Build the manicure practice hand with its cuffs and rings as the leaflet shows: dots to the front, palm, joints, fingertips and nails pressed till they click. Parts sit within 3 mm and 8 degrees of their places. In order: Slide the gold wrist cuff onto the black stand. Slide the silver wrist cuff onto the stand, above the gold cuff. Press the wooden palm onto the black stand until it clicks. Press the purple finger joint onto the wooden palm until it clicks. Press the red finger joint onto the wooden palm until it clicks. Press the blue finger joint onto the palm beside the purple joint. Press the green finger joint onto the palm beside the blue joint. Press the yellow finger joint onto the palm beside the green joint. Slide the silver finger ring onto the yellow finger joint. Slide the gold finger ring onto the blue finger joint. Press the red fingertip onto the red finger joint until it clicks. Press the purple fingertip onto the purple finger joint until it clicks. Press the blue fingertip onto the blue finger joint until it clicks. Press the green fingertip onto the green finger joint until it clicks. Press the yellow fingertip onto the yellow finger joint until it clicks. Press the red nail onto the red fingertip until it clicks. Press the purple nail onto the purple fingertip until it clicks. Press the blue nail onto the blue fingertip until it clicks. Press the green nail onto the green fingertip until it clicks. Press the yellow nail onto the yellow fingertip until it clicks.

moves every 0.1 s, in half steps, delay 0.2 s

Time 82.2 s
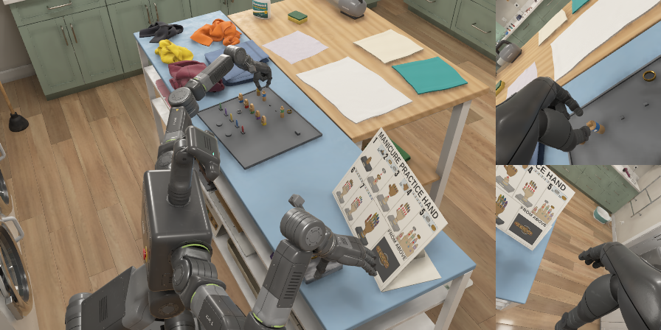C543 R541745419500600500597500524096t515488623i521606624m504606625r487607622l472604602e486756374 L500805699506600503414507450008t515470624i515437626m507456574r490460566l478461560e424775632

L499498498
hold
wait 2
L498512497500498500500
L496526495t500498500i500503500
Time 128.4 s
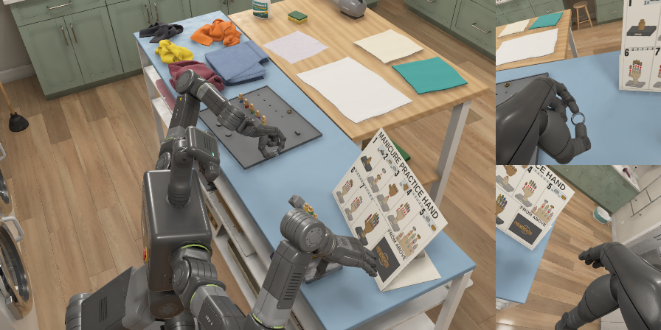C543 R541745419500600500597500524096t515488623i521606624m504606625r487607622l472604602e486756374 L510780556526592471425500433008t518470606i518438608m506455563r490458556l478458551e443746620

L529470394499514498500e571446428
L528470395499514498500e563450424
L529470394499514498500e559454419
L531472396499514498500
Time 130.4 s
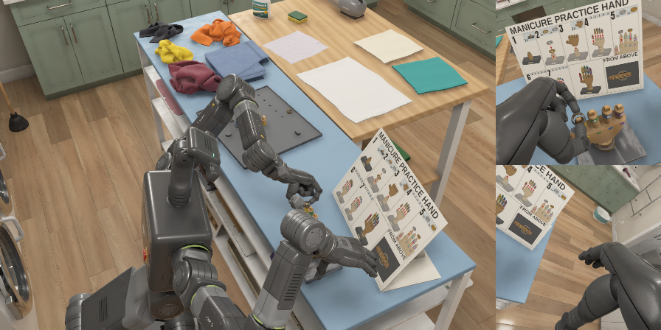C543 R542745418500600500597500524096t515488623i521606624m504606625r487607622l472604602e486756374 L528774495518592465411500455008t517470606i519438609m506455565r490458558l479459553e477728578

L498498501
L498502501
L498504501
L497504502
L497506502
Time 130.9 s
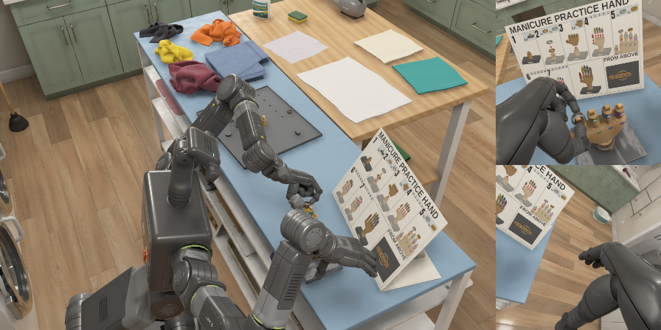C543 R541745418500600500597500524096t515488623i521606624m504606625r487607622l472604602e486756374 L528775495518592465411500455008t517470606i519438609m506455565r490458558l479459553e478729578

L497508502
L498514501
L498520501
L497522502
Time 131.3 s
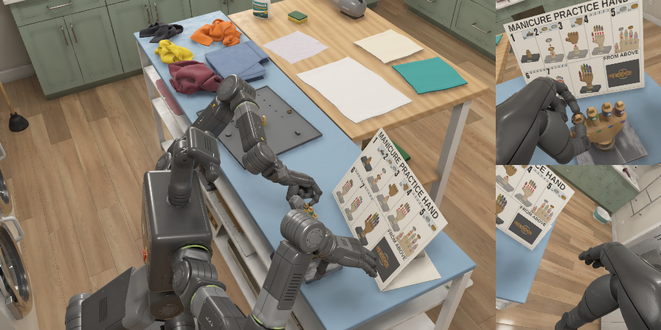C543 R541745418500600500597500524096t515488623i521606624m504606625r487607622l472604602e486756374 L528777495518592465411500455008t518470606i519438609m506455565r490458558l479459553e478729578

L497522502
L497522502
L498520501
L498510501e502500496
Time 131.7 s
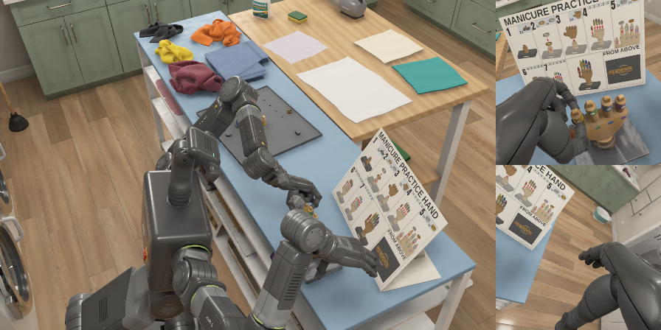C543 R541745418500600500597500524096t515488623i521606624m504606625r487607622l472604602e486756374 L528782495518592465411500455008t518470606i519438609m506455565r490458558l479459553e480731578

Le498496497
L497498502
hold
hold
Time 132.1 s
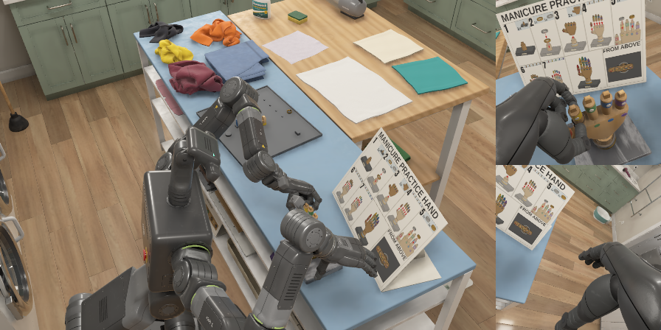C543 R541745418500600500597500524096t515488623i521606624m504606625r487607622l472604602e486756374 L528784495518592465411500455008t518470606i519438609m506455565r490458558l479459553e480731578

hold
L497500502t500499499m500501501
Li500501500m500500501
L498502501t500501500i500499500m500499500
Lt500502500i500498500m500499499
Lt500503500
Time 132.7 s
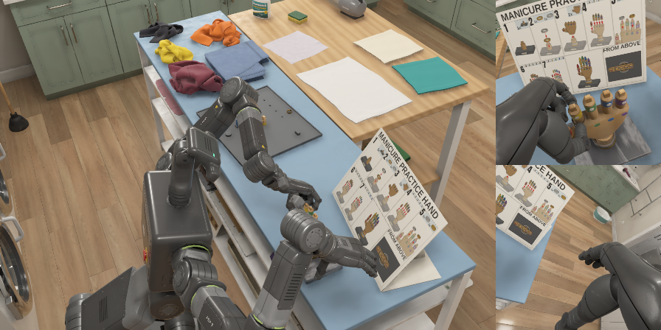C543 R541745418500600500597500524096t515488623i521606624m504606625r487607622l472604602e486756374 L528784495518592465411500455009t518470606i519437609m506455566r490458558l479459553e480731578

Lt500503500i500497500
L497494502t499504500i499495500m500501502r500500501l500500501
L497474502t499502500i499496499m500501505r500502503l500501504
L498450504i499498499m500501507r500502504
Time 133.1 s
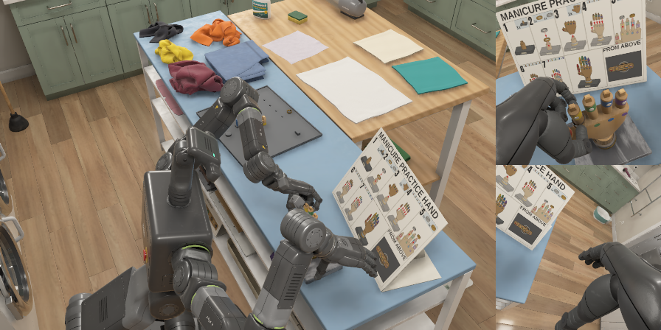C543 R541745418500600500597500524096t515488623i521606624m504606625r487607622l472604602e486756374 L528784495518592465411500455014t518474606i519434609m506455565r490458559l479459553e480731578

L497426512r500502504l500501504
L496416528500498500500t500501500i499498500m500500504r500501503l500501503
L496444561500490503500l500500502e465486537
L495480592501480504500r500500502l501500501
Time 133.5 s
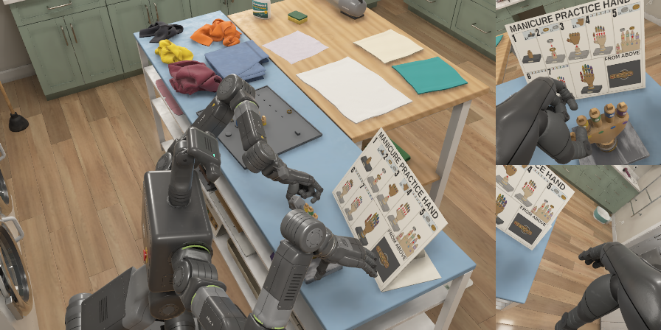C543 R541745418500600500597500524096t515488623i521606624m504606625r487607622l472604602e486756374 L528771498518592465411500454016t517475606i517431608m506456572r490460564l478461558e476728580

L496508609502474506500
L497518614504472505500r500499501
L498524612504474505500e466520561
L496524609504476505500e464520558
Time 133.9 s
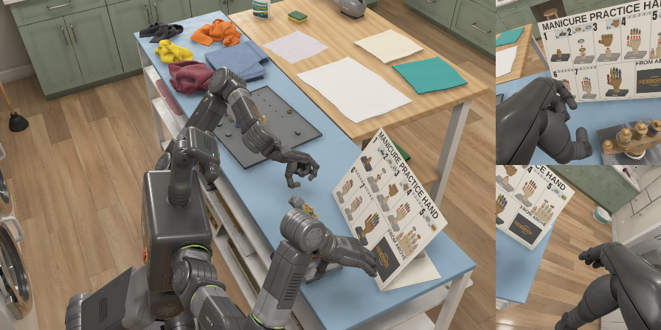C543 R541745419500600500597500524096t515488623i521606624m504606625r487607622l472604602e486755374 L528770516520593469419498442018t517476606i517430608m506456574r490460565l479461559e470729589

L496524609504476505500e463524557
L496524609504476505500e463528554
L497526611502476506500e464532551
L497524611502476506500e462532549
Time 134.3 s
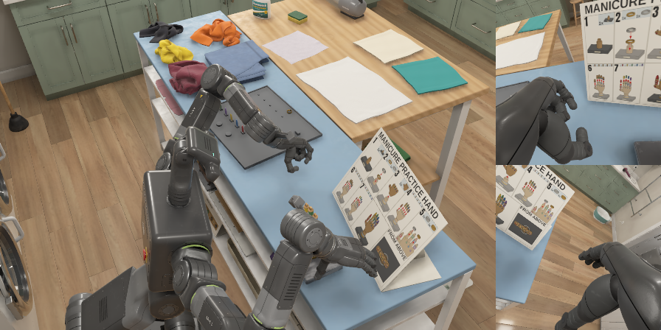C543 R541745418500600500597500524096t515488623i521606624m504606625r487607622l472604602e486756374 L528776542522594475432496427018t517476606i517430608m506456574r490460566l479461559e461735605

L497526611504476505500e463532547
L496524612504476505500e462534542
L496526609504476505500e464534538
L497526611504476505500e466536534
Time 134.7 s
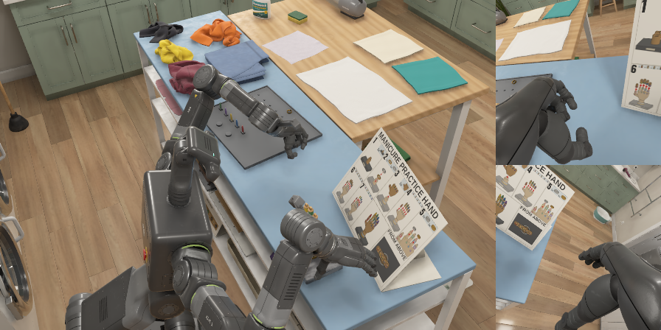C543 R541745418500600500597500524096t515488623i521606624m504606625r487607622l472604602e486756374 L527782566522595480446495416018t517476606i517430608m506456574r490460566l479461559e452742615

L499524610502476503500e466534531
L498526612502476503500e468534527
L497524611504476505500e473528521
L496526609504476505500e476528518
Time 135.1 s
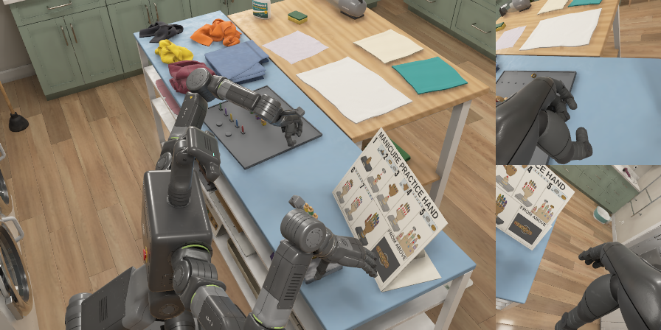C543 R541745419500600500597500524096t515488623i521606624m504606625r487607622l472604602e486756374 L527787590522596485461495408018t517476606i517430608m506456574r490460566l479461559e445750622

L497524611504476505500e478528517
L497524608504476505500e483524513
L497526611504474505500e490522510
L499524610502476503500e493518508
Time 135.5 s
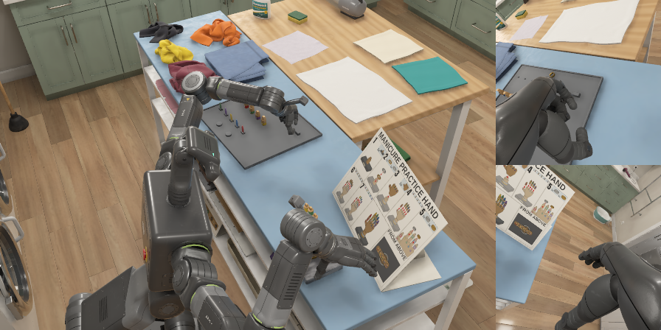C543 R541745419500600500597500524096t515488623i521606624m504606625r487607622l472604602e486756374 L527793613520598491478495403018t517476606i517430608m506456574r490460566l479461559e440756626

L499524610502476503500e496514505
L497526611504476505500
L499524610504476505500
L499524607504476505500
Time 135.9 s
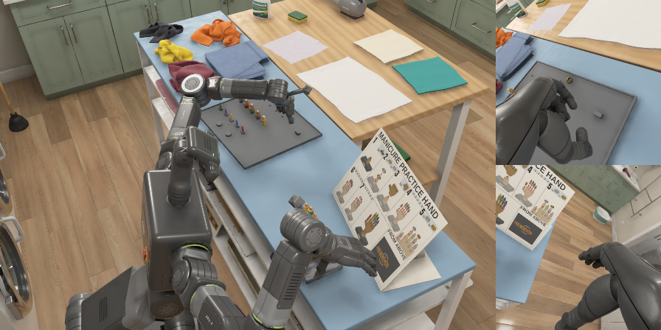C543 R541745419500600500597500524096t515488623i521606624m504606625r487607622l472604602e486756374 L527799637518598495496496400018t517476606i517430608m506456574r490460566l479461559e439759627

L499526607504474505500
L499530604505474504500e535506493
L500540598505476504500e535506490
L501548590504478502500
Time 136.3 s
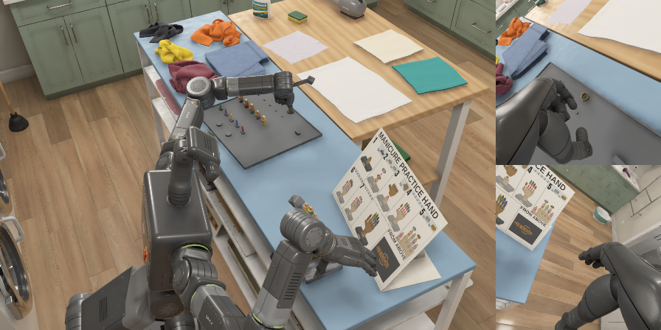C543 R541745419500600500597500524096t515488623i521606624m504606625r487607622l472604602e486756374 L526806660514599500514498401018t517476606i517430608m506456574r490460566l479461559e444762626

L500554563
L500552536
L500530513502500499500
L500508503
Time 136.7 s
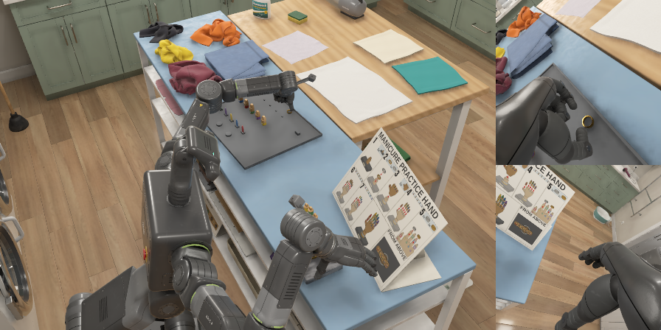C543 R542745419500600500597500524096t515488623i521606624m504606625r487607622l472604602e486756373 L526817675512599503524500403018t517476606i517430608m506456574r490460566l479461559e450766626

hold
hold
L500498497
hold
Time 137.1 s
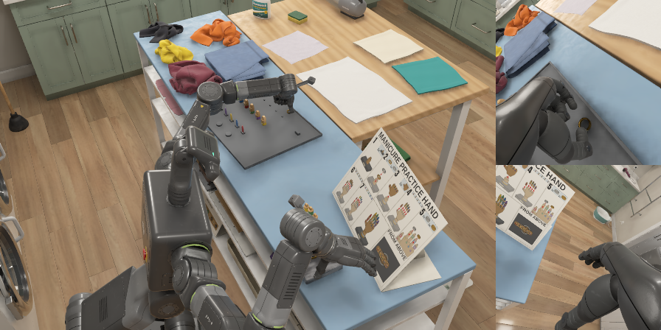C543 R541745419500600500597500524096t515488623i521606624m504606625r487607622l472604602e486756373 L526818676512599503524500403018t517476606i517430608m506456574r490460566l479461559e450766626

L499498496
L499498496
hold
L499496498
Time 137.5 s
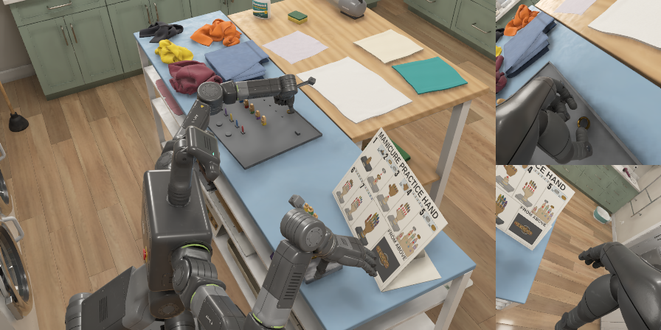C543 R541745419500600500597500524096t515488623i521606624m504606625r487607622l472604602e486756373 L526819675512599503524500403018t517476606i517430608m506456574r490460566l479461559e450767626

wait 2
L496508498
L493520498
L493526498
L497522500t500497500i500503500
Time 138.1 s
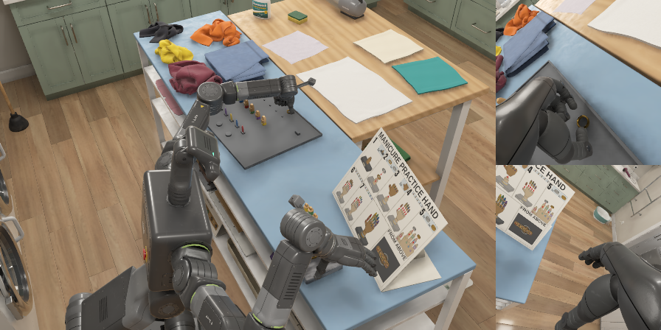C543 R541745419500600500597500524096t515488623i521606624m504606625r487607622l472604602e486756373 L526821675512599503524500403018t517476606i517430608m506456574r490460566l479461559e450767626

L497516500t501495500i501505500
L497506500i501505500
L499500498i500505500
Li500505500
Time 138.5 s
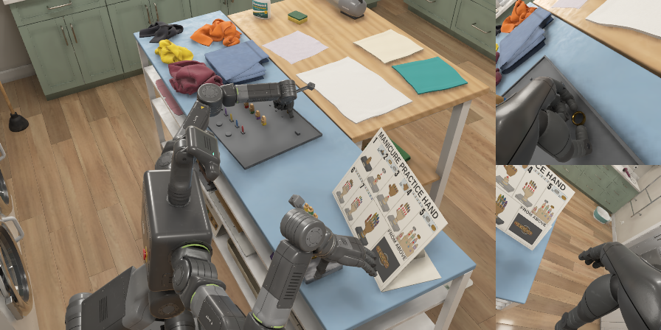C543 R541745419500600500597500524096t515488623i521606624m504606625r487607622l472604602e486756373 L526824675512599503524500403012t518472606i518434608m506456574r490460566l479461559e449769626

Lt500498500i501505500
Li500501500
L499500498t500499499i501502499
Lt500497498i501505497m500500497r500500497l500500498
Lt500495497i501507496
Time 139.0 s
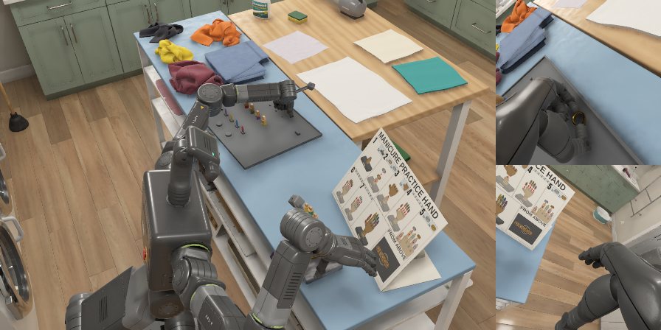C543 R541745419500600500597500524096t515488623i521606624m504606625r487607622l472604602e486756374 L526824675513599503524500403009t518471607i518437608m507456574r490460566l479461559e450769626

L499496498m500500497r500500497l500500497
L499480498t500494498i501508498m500500497r500500497
L498460491t500496499i501506499m500500497l501500498
L500440470500502500500t500498499i501504499m500500497r499500497l500499498e493472498
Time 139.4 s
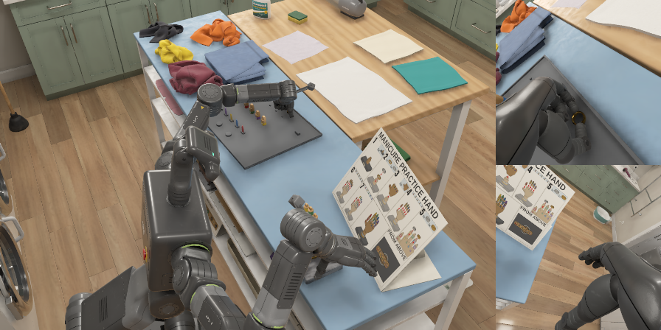C543 R541745419500600500597500524096t515488623i521606624m504606625r487607622l472604602e486756374 L526824674512599503524500403008t518470606i518438607m507456570r491460562l479460557e450769626

L498434446500506500500m500500497l500500498e485468497
L501440426500520500500r500499498l500499498e474474502
L499456417498530501500e466484506
L504462406500536500500t500497498i500505497m500500499l500499499
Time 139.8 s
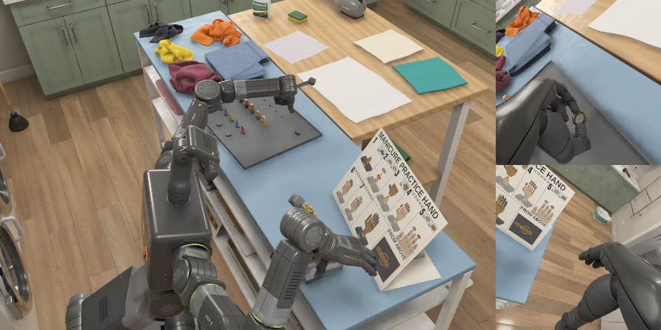C543 R541745419500600500597500524096t515488623i521606624m504606625r487607622l472604602e486756373 L526812667513599503521500402008t518470607i518438608m507456566r490460559l479460554e446763626

L502466398500536500500t500496498m500499498r499499499l500499499
L503468392498534501500i501506497r499499498l500499498
L503470392498532501500t500495497i501507497
L504470391498532501500t500494497i501508497m500500499r500499499e499484496
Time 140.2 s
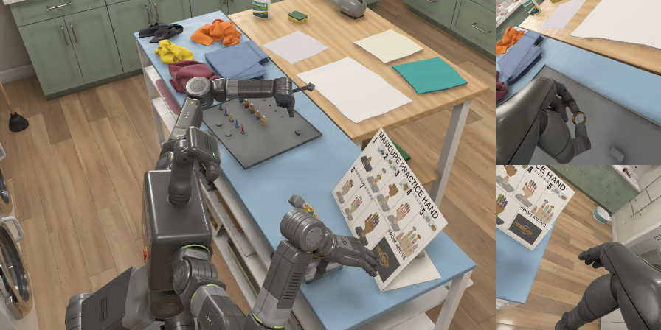C543 R541745419500600500597500524096t515488623i521606624m504606625r487607622l472604602e486756374 L527805646513599500496501400008t518470607i518438608m507455564r490458558l478458553e440761627

L503470392497534500500r500499499e501482494
L501472390497534500500e504478492
L503472392500532500500e514478489
L503470392500532500500e517474487
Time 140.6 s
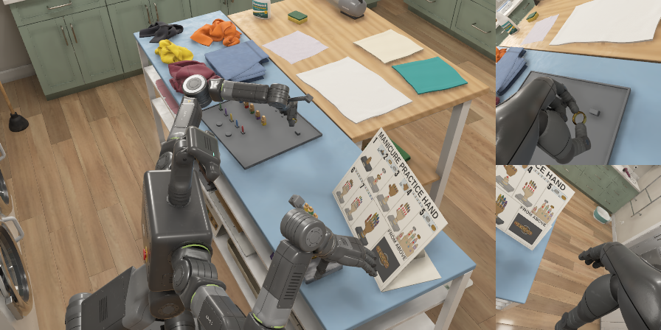C543 R541745419500600500597500524096t515488623i521606624m504606625r487607622l472604602e486756374 L528800626512599497475500403008t518470607i518438608m507455563r490458556l478458551e440759627

L503470392498532501500t500495497i501507496
L503470392497534500500
L502472395497532500500
L502472395500532500500e529466475
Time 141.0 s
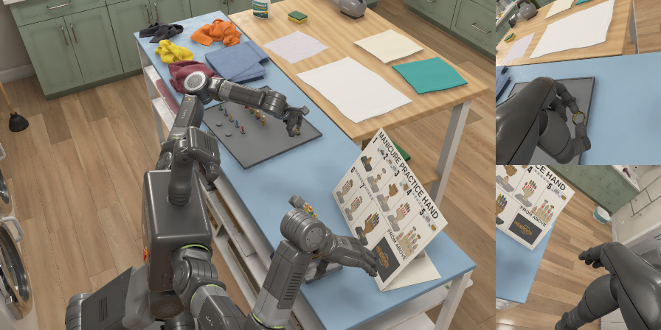C543 R541745419500600500597500524096t515488623i521606624m504606625r487607622l472604602e486756374 L529793600511599494451500413008t518470607i518438608m507455563r490457556l478458551e444752623

L503470392500532500500i501507497
L503470392499532498500t500496497i501506497
L503472392497534500500t500497498i501505498
L502470395498534501500t500496498i501506497e536466462
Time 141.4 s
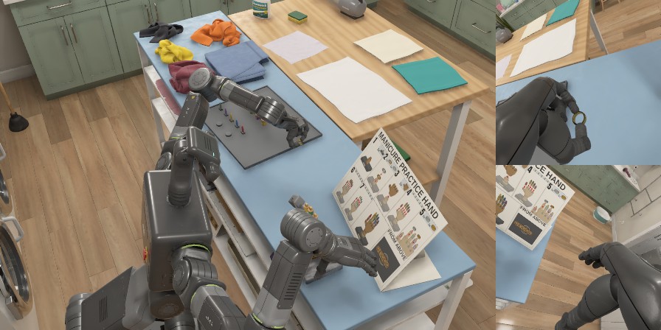C543 R541745418500600500597500524096t515488623i521606624m504606625r487607622l472604602e486756374 L530788578509599492432500427008t518470607i518438608m507455563r490457556l478458551e451746617

L502470395498532501500t500497498
L502470395499532498500t500498498i501505498
L502472395499532498500i501504498m500500501r500500501
L502472395500532500500i501505498l500501501e539472449
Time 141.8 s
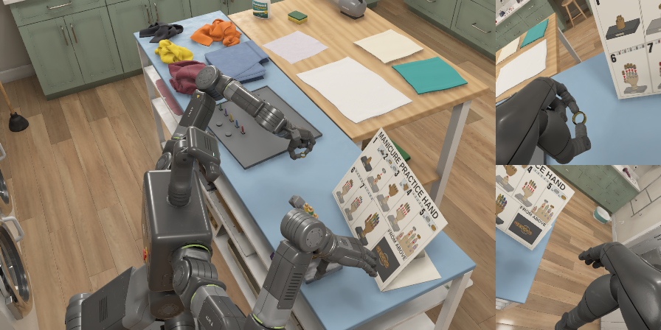C543 R541745418500600500597500524096t515488623i521606624m504606625r487607622l472604602e486756374 L531782554506599489416500446008t518470607i518438608m507455563r490457556l478458551e460739609

L502470395498532501500i501504498m500501502e538472445
L501468393497532500500r500500501l501501501e537476443
L502472395499532498500l501500501e537482443
L502470395499534498500t500499499
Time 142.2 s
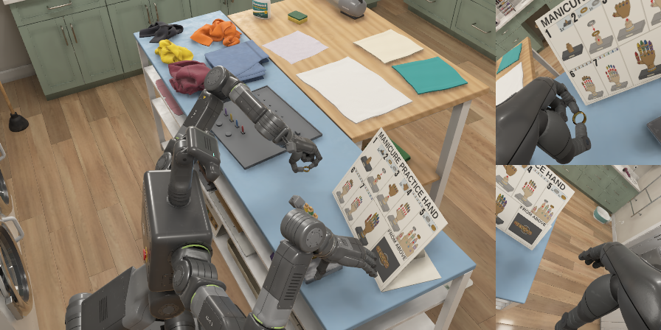C543 R542745418500600500597500524096t515488623i521606624m504606625r487607622l472604602e486756374 L531776532503599488406499467008t518470607i518438608m507456565r490458557l478459552e468734597

L502470395497532500500t500498499
L502474398499532498500i500505498
L502478398499536498500m500499499l500500499e534494436
L500482409499534498500t500497498r500500499
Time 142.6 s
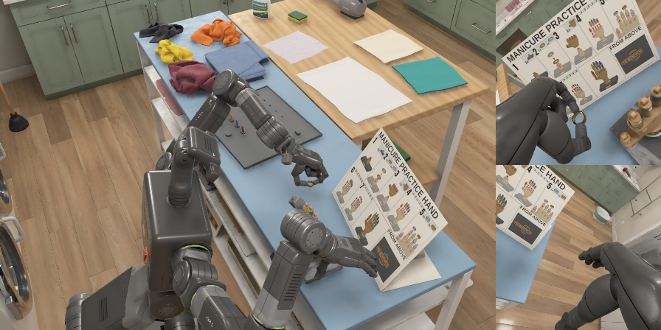C543 R542745418500600500597500524096t515488623i521606624m504606625r487607622l472604602e486756374 L532771512501599487401500487008t518470607i518438608m507456565r490458558l479459553e475731587

L500490419499530498500i501506498
L500508437498518501500t500496497i501507497m500500499
L499518456t500496498i501506497r500499499l500499499
L499514478499502498500t500498499i501504498
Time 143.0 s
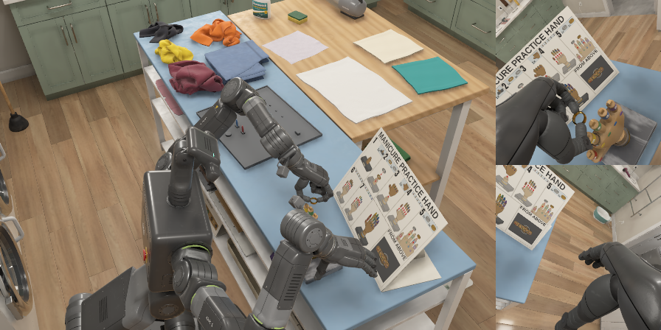C543 R541745418500600500597500524096t515488623i521606624m504606625r487607622l472604602e486755374 L533768490498599488401500513008t518470607i518438608m507455564r490458557l478459552e483732572

L498504494m500500501r500500501l501500501
L497498502499500498500
Lm500500502
L498500501
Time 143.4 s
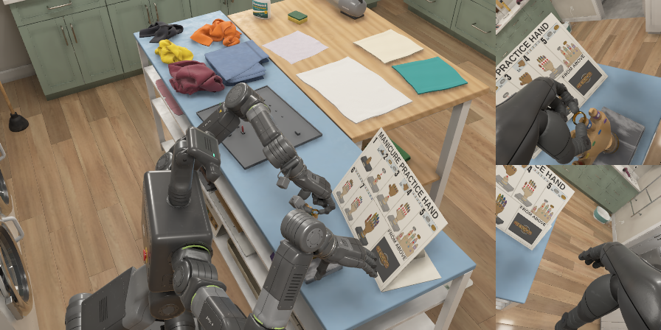C543 R541745418500600500597500524096t515488623i521606624m504606625r487607622l472604602e486755374 L533771485498599487401500515008t518470607i518438608m507455564r490457557l478458552e484732570

L498508501
L497516502
L498510504497500500500
L498502504
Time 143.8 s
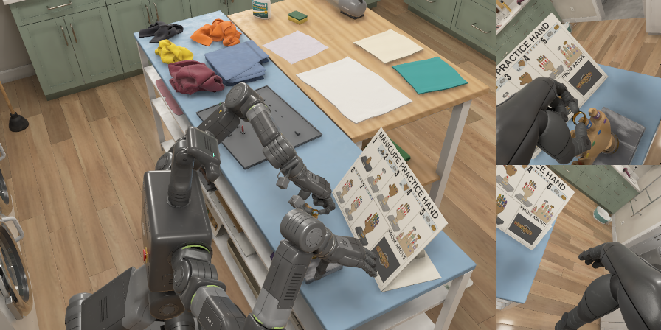C543 R541745418500600500597500524096t515488623i521606624m504606625r487607622l472604602e486755374 L533772485498599487401500515008t518470607i518438608m507455566r490457558l479459552e484733571

hold
hold
hold
hold
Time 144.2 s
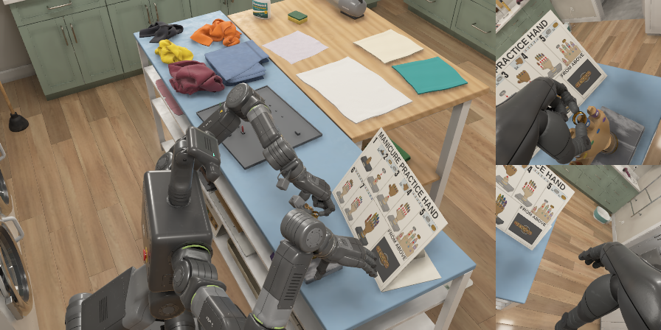C543 R541745418500600500597500524096t515488623i521606624m504606625r487607622l472604602e486755374 L533773485498599486401500515008t518470607i518438608m507455566r490457558l479459552e485734572

L498498504
L496498505
hold
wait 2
L498498501
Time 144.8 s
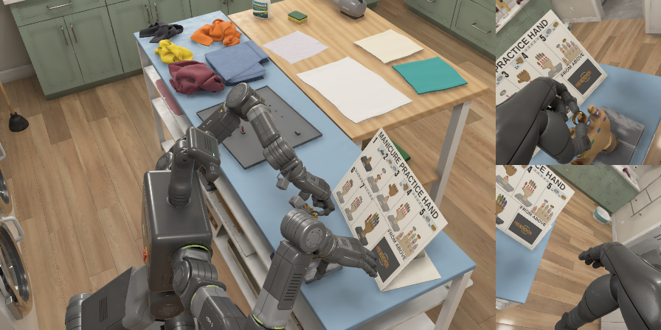C543 R541745418500600500597500524096t515488623i521606624m504606625r487607622l472604602e486755374 L533773486498599486401500515008t518470607i518438608m507455566r490457558l479459552e484734572

L498500501
L498504501
L497506500
L497506500
L498508501e498496497
L497512502e499498498
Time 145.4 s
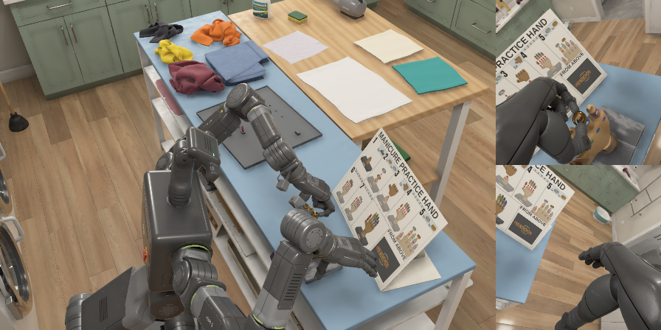C543 R541745418500600500597500524096t515488623i521606624m504606625r487607622l472604602e486755374 L533775485498599486401500515008t518470607i518438608m507455566r490457558l479459552e485734572

L497514502
L497510502
hold
hold
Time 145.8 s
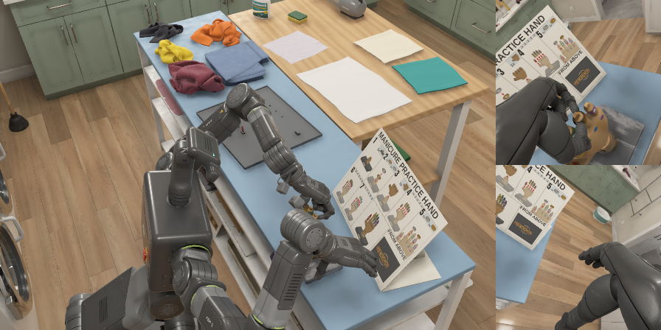C543 R541745418500600500597500524096t515488623i521606624m504606625r487607622l472604602e486756374 L533778485498599486401500515008t518470607i518438608m507455566r490457558l479459552e485734572

hold
L498500501
L498500501502500499500t500499499i500503499l500500501
L498502501i500501500l500500501
Lt500501500i500499500l500500499
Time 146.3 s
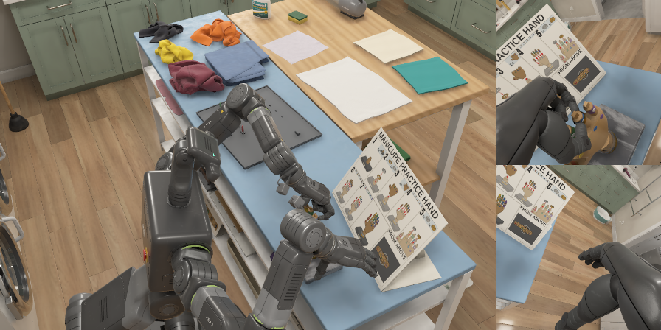C543 R541745418500600500597500524096t515488623i521606624m504606625r487607622l472604602e486756374 L534778485498599486401500515008t518470607i518438608m507455566r490457558l479459553e485734572

L497500502t500502500i500499500l500500499
Lt500503500i500498499
Lt500503500i500498499
L498496501t499504500i499495500m500501502r500500502l500500502
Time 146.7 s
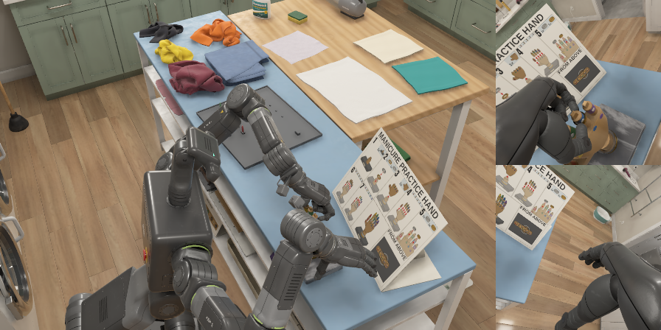C543 R541745418500600500597500524096t515488623i521606624m504606625r487607622l472604602e486756374 L533778486499599487401501515011t518472607i518436608m507455566r490457558l478459552e485734572

L498484501t499502500m500501505l501502503
L496468501i500497500m500500506r500503504l500501502
L496450501m500500505r500502504l501502503
L496440501m500500503r500501504l501502503
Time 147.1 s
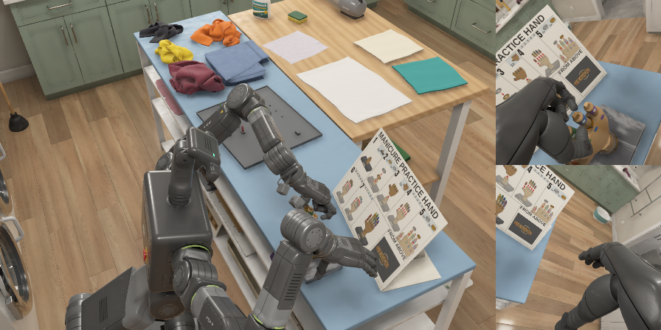C543 R542745418500600500597500524096t515488623i521606624m504606625r487607622l472604602e486756374 L534776486499599487401501515016t517475607i517431608m507456570r490458560l479460555e484734572

L498440501m500500502r500499503l501501503
L498450501r500500502
L497468502r500500502
Ll500500501
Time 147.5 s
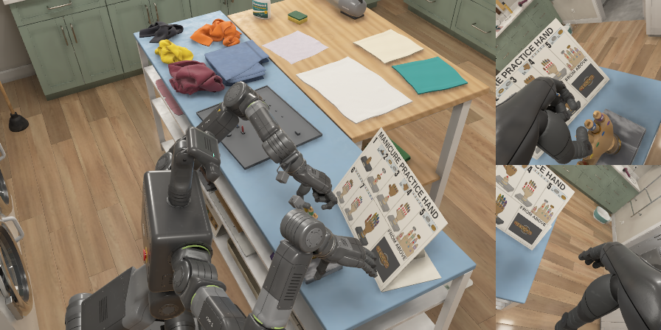C543 R541745418500600500597500524096t515488623i521606624m504606625r487607622l472604602e486755374 L534764486499599487401501515016t517475607i517431608m507456574r490459565l479462558e483731570

hold
Ll500499501
B499499500
B492494500
L497498500 B480486500
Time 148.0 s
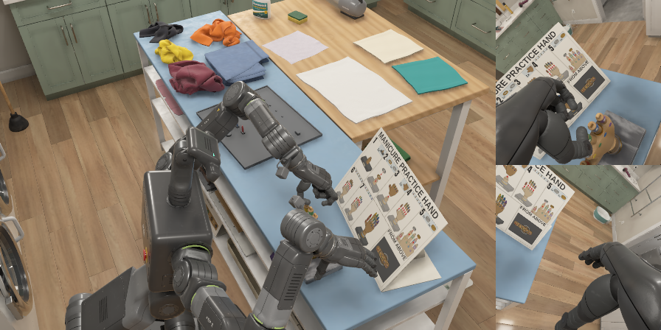C543 R542745418500600500597500524096t515488623i521606624m504606625r487607622l472604602e486756374 L533763486499599487401501515016t517475607i517431608m507456574r490459566l479461559e482730570

B469479501
B467477500
B473481500
B486490500
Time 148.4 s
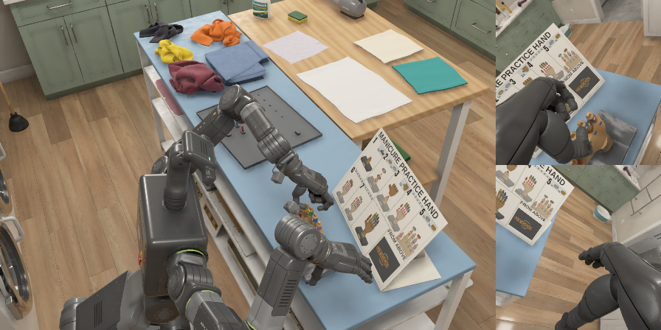C543 R534745410500600500597500524096t515488623i521606624m504606625r487607622l472604602e477756364 L526763477499599486401501515016t517475607i517431608m507456574r490459566l479461560e473730559

hold
hold
hold
hold
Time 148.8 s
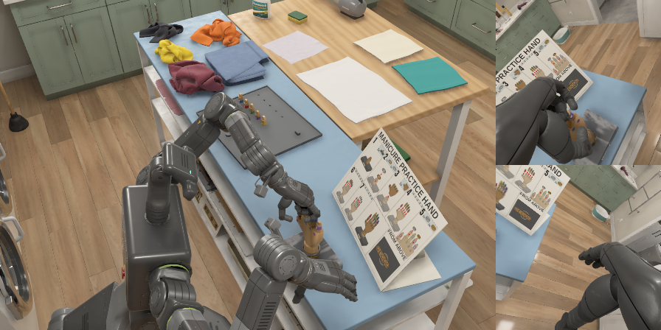C543 R530745405500600500597500524096t515488623i521606624m504606625r487607622l472604602e475755361 L522763472499599487401501514016t517475607i517431608m507456574r490459566l479461560e471731557

hold
hold
hold
hold
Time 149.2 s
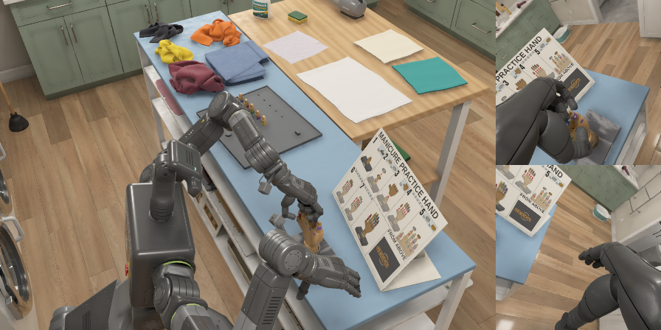C543 R530745405500600501597499524096t515488623i521606624m504606625r487607622l472604602e474756361 L522763472499599487401501515016t517475607i517431608m507456574r490459566l479461560e471730556

hold
hold
Li500500501
Lt500505507i498493509
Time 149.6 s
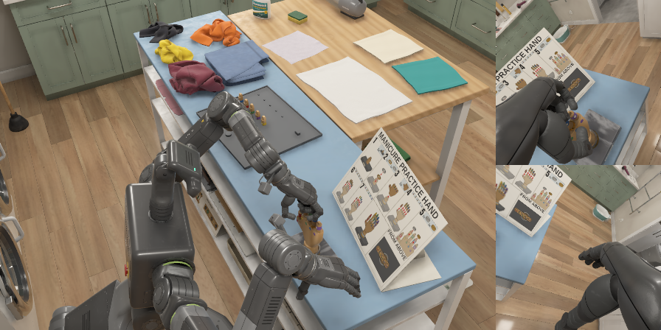C543 R530745406500600500597500524096t515488623i521606624m504606625r487607622l472604602e475755361 L522763473499599487401501515016t517475607i517431608m507456574r490459566l479461560e471730557

Lt501517516i497480516
Lt499529516i498473514
Lt500529508i500474505
Lt498519500
